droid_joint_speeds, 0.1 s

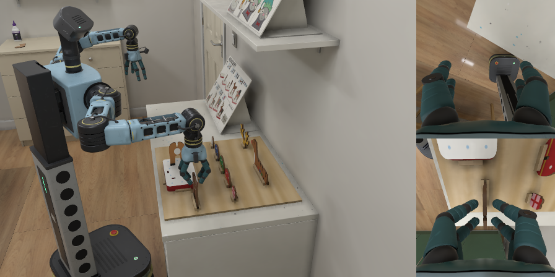R joints 84 129 -85 113 93 -89 12, 204 -577 119, 0 0 -100, 88 -47 0, 23, tips 19 -19 131, 19 20 131, -19 18 131, -19 -20 131. L joints 114 60 -100 103 -76 98 -48, 459 278 218, 0 0 -100, 0 -100 0, 112, tips 19 66 131, 19 -66 131, -19 -66 131, -19 66 131. Torso joints 659. Base. Camera -449 -1502 878, 54 70 -47, 78 -62 -2

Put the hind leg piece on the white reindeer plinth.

[0.06, -0.03, -0.31, -0.01, -0.14, 0.23, 0.01, 0.86, 0.000, 0.016, 0.000, 0.000, -0.009, 0.000, 0.000, -0.012, 0.000, 0.000, 0.009, 0.000, 0.00, 0.00, 0.00, 0.01, 0.00, -0.01, 0.00, 0.00, 0.000, 0.000, 0.000, 0.000, 0.000, 0.000, 0.000, 0.000, 0.000, 0.000, 0.000, 0.000, 0.003, 0.000, 0.000, 0.00]
